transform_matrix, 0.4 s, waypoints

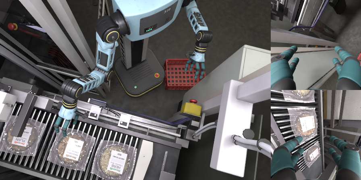R 334 -616 1110, 42 -57 -71, 43 -56 71, 68, tips 19 -42 131, 19 42 131, -19 42 131, -19 -42 131. L 382 135 928, 58 -47 -67, -73 7 -68, 95, tips 18 56 131, 19 -56 131, -19 -56 131, -19 56 131. Camera 525 -363 2010, -20 12 -97, 49 87 1
right matrix: 0.798 0.434 0.419 0.334 0.603 -0.561 -0.568 -0.616 -0.012 0.705 -0.709 1.110; gripper: 0.068; thumb: 0.019 -0.042 0.131; index: 0.019 0.042 0.131; middle: -0.019 0.042 0.131; ring: -0.019 -0.042 0.131
left matrix: -0.367 -0.729 0.578 0.382 -0.881 0.072 -0.468 0.135 0.299 -0.681 -0.669 0.928; gripper: 0.095; thumb: 0.018 0.056 0.131; index: 0.019 -0.056 0.131; middle: -0.019 -0.056 0.131; ring: -0.019 0.056 0.131

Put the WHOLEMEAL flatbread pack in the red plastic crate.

right matrix: 0.799 0.436 0.413 0.334 0.601 -0.576 -0.554 -0.614 -0.004 0.691 -0.722 1.107
left matrix: -0.242 -0.882 0.405 0.359 -0.776 -0.074 -0.626 0.125 0.582 -0.466 -0.666 0.938; thumb: 0.018 0.057 0.131; middle: -0.019 -0.057 0.131
